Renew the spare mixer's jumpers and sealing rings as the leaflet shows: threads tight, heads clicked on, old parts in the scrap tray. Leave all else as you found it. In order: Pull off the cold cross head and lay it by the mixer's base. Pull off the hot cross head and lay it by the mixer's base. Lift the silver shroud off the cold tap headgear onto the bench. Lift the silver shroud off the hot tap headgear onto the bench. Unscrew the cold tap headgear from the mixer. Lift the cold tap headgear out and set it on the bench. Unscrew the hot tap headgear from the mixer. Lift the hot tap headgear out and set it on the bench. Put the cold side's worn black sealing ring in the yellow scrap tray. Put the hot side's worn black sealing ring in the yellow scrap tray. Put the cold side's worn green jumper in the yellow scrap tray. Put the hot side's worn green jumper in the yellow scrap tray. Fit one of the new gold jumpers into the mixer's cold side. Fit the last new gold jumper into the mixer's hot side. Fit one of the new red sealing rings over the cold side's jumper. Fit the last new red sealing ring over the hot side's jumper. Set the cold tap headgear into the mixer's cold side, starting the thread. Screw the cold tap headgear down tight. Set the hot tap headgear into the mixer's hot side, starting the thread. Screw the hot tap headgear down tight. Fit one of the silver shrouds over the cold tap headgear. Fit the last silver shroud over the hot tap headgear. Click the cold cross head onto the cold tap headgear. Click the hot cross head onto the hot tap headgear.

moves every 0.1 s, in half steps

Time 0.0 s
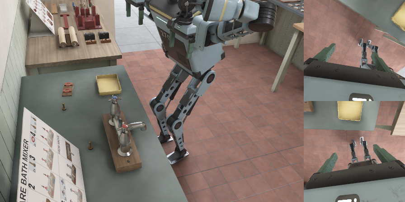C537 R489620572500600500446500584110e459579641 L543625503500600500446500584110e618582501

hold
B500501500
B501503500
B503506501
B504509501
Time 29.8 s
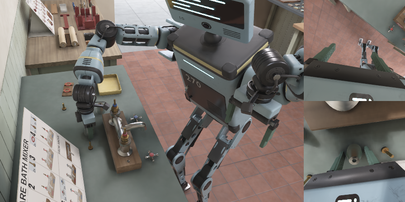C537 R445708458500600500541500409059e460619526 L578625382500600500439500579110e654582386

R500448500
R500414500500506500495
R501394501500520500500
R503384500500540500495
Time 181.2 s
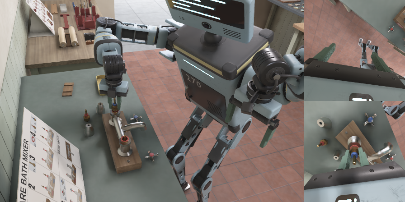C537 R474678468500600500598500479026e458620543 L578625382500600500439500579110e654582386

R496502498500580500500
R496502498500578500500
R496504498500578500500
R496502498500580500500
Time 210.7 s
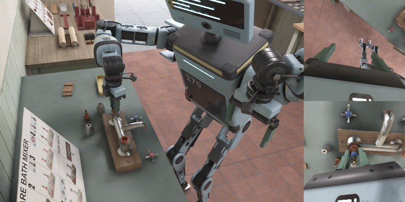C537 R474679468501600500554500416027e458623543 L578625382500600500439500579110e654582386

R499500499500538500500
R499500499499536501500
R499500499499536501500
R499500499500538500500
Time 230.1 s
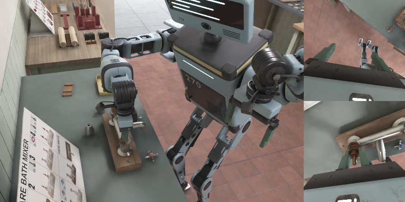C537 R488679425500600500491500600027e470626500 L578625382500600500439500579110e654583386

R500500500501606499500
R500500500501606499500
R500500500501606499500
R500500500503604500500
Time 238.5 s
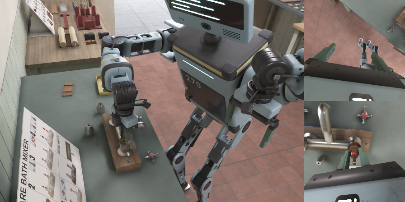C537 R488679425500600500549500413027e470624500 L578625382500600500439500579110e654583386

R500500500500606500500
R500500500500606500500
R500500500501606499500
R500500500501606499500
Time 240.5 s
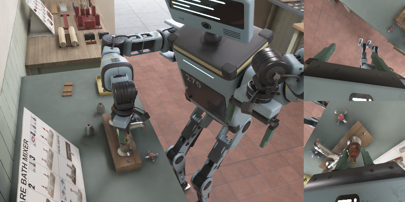C537 R487680425500600500484500401040e471623500 L578625382500600500439500579110e654582386

R500500500499396501500
R500498500500396500500
R500500500500396500500
R500500500500396500500
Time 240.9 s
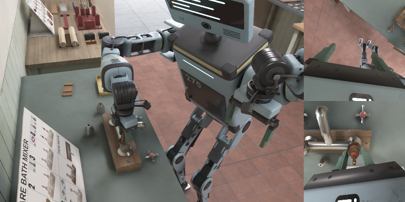C537 R488680425500600500560500420040e470624500 L578625382500600500439500579110e654582386

R500500500500398500500
R500500500497396500500
R500500500497396500500
R500500500500396500500
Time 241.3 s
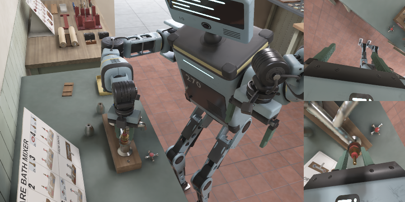C537 R488679425500600500599500486040e470625500 L578625382500600500439500579110e654582386

R500500500500396500500
R500500500500398500500
R500500500499398501500
R500500500499396501500e500496500
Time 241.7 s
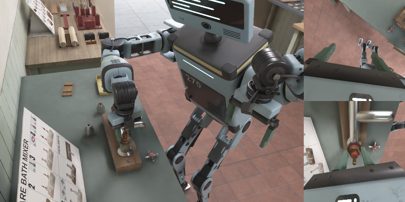C537 R488680425500600500580500560040e470626500 L578625382500600500439500579110e654582386

R500500500500396500500
R500500500500398500500
R500500500500396500500
R500500500500396500500
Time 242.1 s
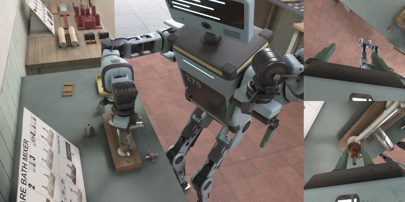C537 R488679425500600500513500599040e470626500 L578625382500600500439500579110e654582386

R500500500500396500500
R500500500500398500500
R500500500499398499500
R500500500499396499500
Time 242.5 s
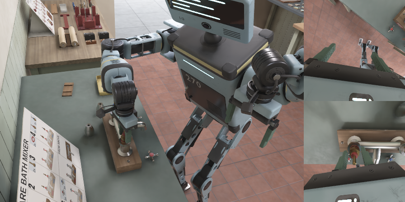C537 R488679425500600500439500580040e470627500 L578625382500600500439500579110e654582386

R500500500500402500500
R500500500500428500500
R500500500500460500500
R500500500500484500500
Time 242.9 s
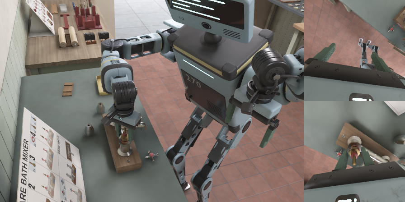C537 R488679425500600500410500544040e470627500 L578625382500600500439500579110e654582386

R500500500
hold
R500500500500500500460
hold
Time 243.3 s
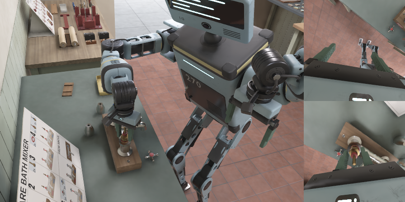C537 R488680425500600500410500543030e470627500 L578625382500600500439500579110e654582386

hold
hold
R500500500500508500500
R500500500500544500500
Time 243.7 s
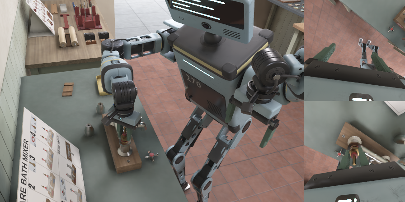C537 R488680425500600500413500550026e470627500 L578625382500600500439500579110e654582386

R500500500500584500500e500492497
R500500500501602501500
R500500500501604501500
R500500500503606500500
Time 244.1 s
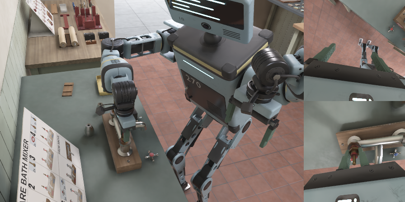C537 R488680425500600500471500596026e470626500 L578625382500600500439500579110e654583386

R500500500501606499500
R500500500501606499500
R500500500501606499500
R500500500501606499500
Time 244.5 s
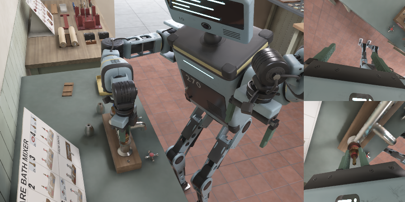C537 R488680425500600499549500587026e470626500 L578625382500600500439500579110e654582386

R500500500501606499500
R500500500501606499500
R500500500501606499500
R500500500501606499500e501490499
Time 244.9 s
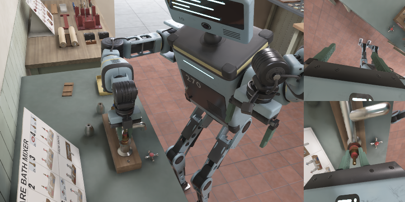C537 R488680425500600499597501525026e470626500 L578625382500600500439500579110e654582386

R500500500501606499500
R500500500501606499500
R500500500501606499500
R500500500501606499500
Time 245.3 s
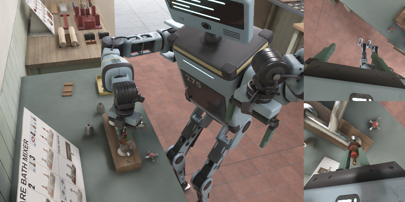C537 R488680425499600500585500447026e470624500 L578625382500600500439500579110e654582386

R500500500500606497500
R500500500500606497500
R500500500501606499500
R500500500501606499500
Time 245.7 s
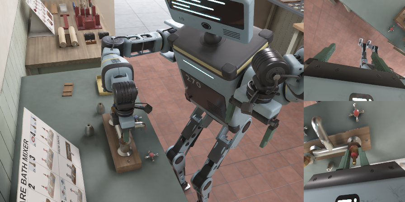C537 R488680425500600500520500402026e470624500 L578625382500600500439500579110e654582386

R500500500501606499500
R500500500501604499500
R500500500500606500500e500490503
R500500500501606499500
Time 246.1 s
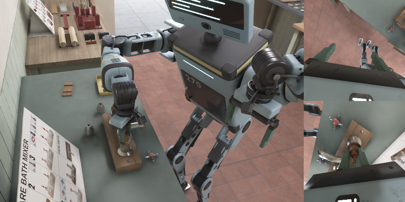C537 R488680425500600500444500417026e470623500 L578625382500600500439500579110e654582386

R500500500501598499500
R500500500501562499500
hold
hold
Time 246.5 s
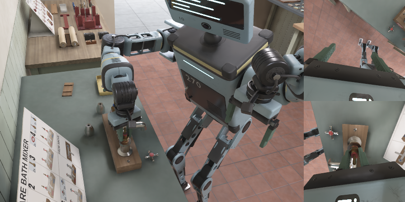C537 R488680425500600500417500444026e471622500 L578625382500600500439500579110e654582386

hold
R500500500500500500515
hold
hold
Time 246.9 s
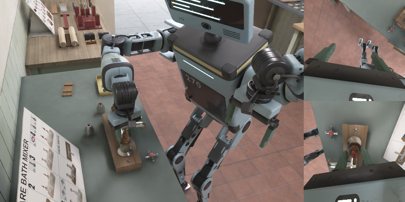C537 R487680425499600500417499444041e470622500 L578625382500600500439500579110e654582386

R500500500501500499500
R500500500501476499500
R500500500500434500500
R500502500499406501500
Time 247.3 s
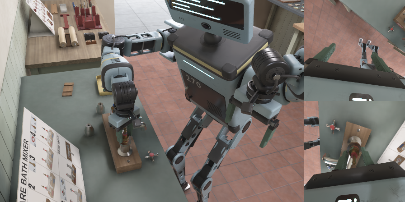C537 R487680425500600500440500420041e471623500 L578625382500600500439500579110e654582386

R500500500500398500500
R500500500500396500500
R500500500499396499500
R500500500500398500500
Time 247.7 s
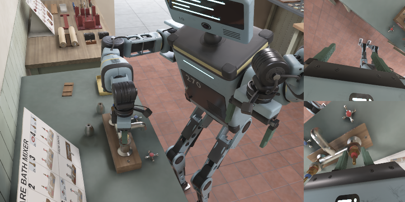C537 R487680425500600500514500401041e470624500 L578625382500600500439500579110e654582386

R500500500499398501500
R500500500499396501500e498498504
R500500500500396500500
R500500500500396500500
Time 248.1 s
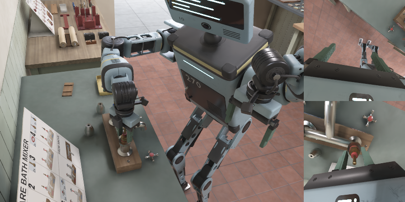C537 R488680425500600500581500441041e470624500 L578625382500600500439500579110e654582386

R500500500499396499500
R500500500499398499500
R500500500500398500500
R500500500499396501500
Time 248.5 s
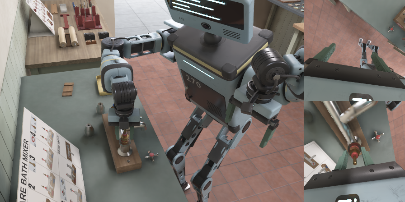C537 R487680425500600500599500515041e470626500 L578625382500600500439500579110e654582386

R501500499499396501500
R500500500500396500500
R500500500500396500500
R500500500500396500500e500496503
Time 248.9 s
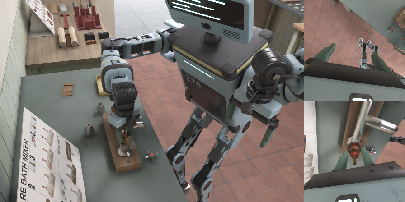C537 R488680425500600500559500581041e470627500 L578625382500600500439500579110e654582386

R500500500500396500500
R500500500500396500500
R500500500499396499500
R500500500499396499500
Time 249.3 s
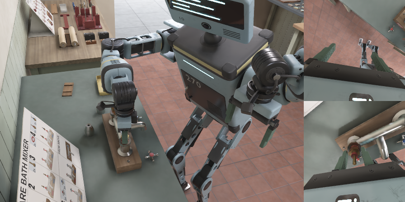C537 R488680425501600500484500599041e470627500 L578625382500600500439500579110e654582386

R499500501500398500500
R500500500499398501500
R500500500499396501500
R500500500500414500500
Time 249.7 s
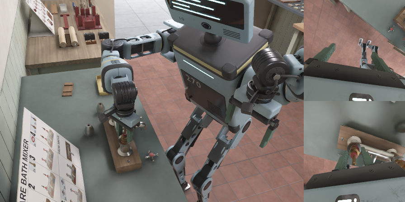C537 R487680425500600500420500559041e470627500 L578625382500600500439500579110e654582386

R500500500500446500500
R501500499500472500500
hold
R500500500
